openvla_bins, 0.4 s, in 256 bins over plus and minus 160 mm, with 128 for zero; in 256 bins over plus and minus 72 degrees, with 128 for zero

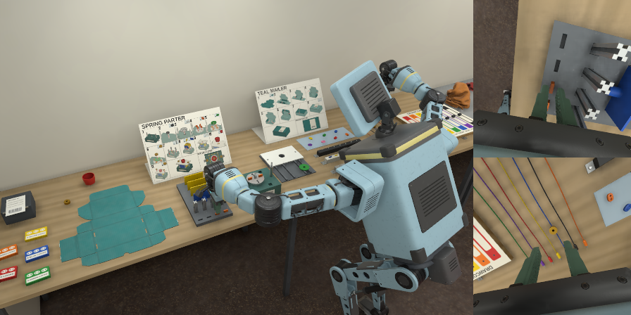R 818 -317 2182, 1 81 58, -99 9 -11, 40. L -85 225 1671, 1 82 58, -41 -52 75, 14. Base. Camera 2002, -1 -81 -58

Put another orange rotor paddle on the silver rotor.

128 128 128 128 128 128 92 128 134 132 128 128 128 32 128 128 128
